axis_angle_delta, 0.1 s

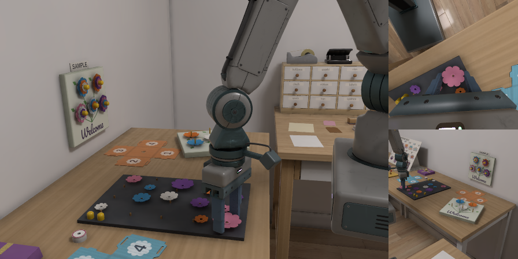R 360 266 824, 1 0 -100, 22 98 1, 52. Base. Camera 199 814 1175, 37 -89 -28, -93 -38 -2

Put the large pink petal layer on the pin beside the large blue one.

position: 0.0 -0.1 1.0; rotation: 0.52 -0.57 0.63 0.1; gripper: 5.2
base: 0.0 0.0 0.0
